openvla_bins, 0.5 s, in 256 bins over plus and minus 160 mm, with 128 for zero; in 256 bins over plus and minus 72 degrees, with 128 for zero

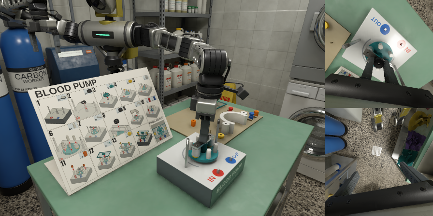R -507 -256 890, -1 92 40, 96 13 -26, 110. L 120 78 583, -2 92 40, -30 37 -88, 26. Base. Camera 440, 1 -92 -40

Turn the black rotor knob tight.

128 128 128 128 128 128 255 128 128 128 127 217 167 0 128 128 128
